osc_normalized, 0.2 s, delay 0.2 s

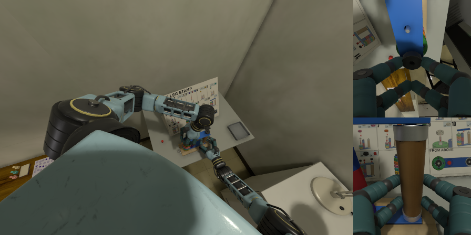R 435 85 71, 50 85 -14, 86 -50 0, 25, tips 19 -21 130, 19 20 130, -19 19 129, -19 -19 130. L 319 161 186, -26 20 -95, -60 -80 0, 20, tips 19 18 130, 19 -18 131, -19 -6 126, -19 5 125. Base. Head 39 58. Camera 106 45 787, 41 34 -85, 63 -77 0

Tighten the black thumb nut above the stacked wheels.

[0.000, 0.000, 0.000, 0.000, 0.000, 0.000, 0.83, 0.000, 0.000, 0.000, 0.000, 0.000, 0.000, 0.000, 0.000, 0.000, 0.000, 0.000, 0.000, 0.041, 0.014, 0.000, -0.003, -0.001, -0.677, 0.89, 0.000, 0.015, 0.006, 0.000, -0.019, 0.012, 0.000, -0.021, 0.013, 0.000, 0.020, 0.013, 0.000, 0.000, 0.000, 0.000, 0.000]
